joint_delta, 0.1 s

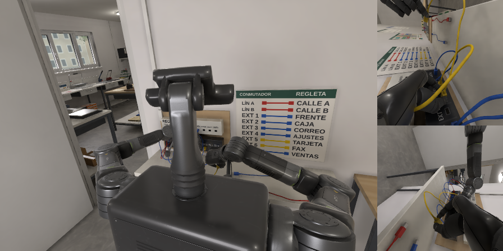R joints 72 19 -67 116 44 -71 -15, 458 76 962, 64 0 -76, -1 100 0, 3, tips 15 34 125, 15 60 127, 7 43 73, -10 41 64, -21 39 58. L joints 82 54 -79 82 115 -37 -100, 645 242 939, 75 -6 -66, 6 100 -3, 1, tips 18 -36 124, 16 -58 126, 7 -45 63, -10 -43 56, -22 -42 51. Torso joints 245. Base. Camera -254 -143 1456, 84 40 -36, 40 -91 -10

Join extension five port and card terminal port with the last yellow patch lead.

R501500500500501500500497t500504499i501496499m500500500r500500500l500500499 L505505493507501509506499t498491496i501509495m500501504r500502505l501502505 B500500500
